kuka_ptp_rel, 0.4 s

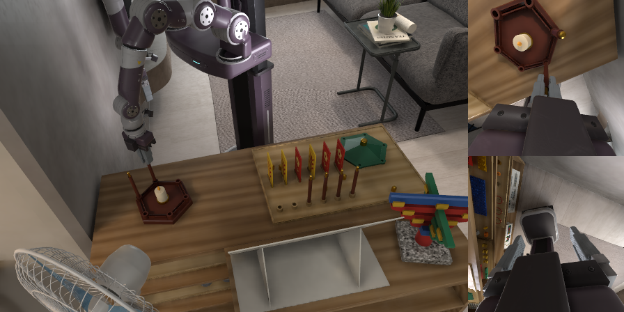R joints -14 28 27 124 0 1 14, 329 -117 170, 0 -1 -100, 0 -100 1, 94. L joints 4 53 6 92 -1 28 17, 509 228 153, 0 0 -100, 35 -94 0, 11. Torso joints 777. Base. Camera 769 1152 996, -40 -60 -70, -77 63 -10

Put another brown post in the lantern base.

L: PTP_REL {A1 0.04, A2 1.37, A3 0.47, A4 -0.77, A5 -0.03, A6 -1.08, A7 -0.01}
L: GRIP(0.0)
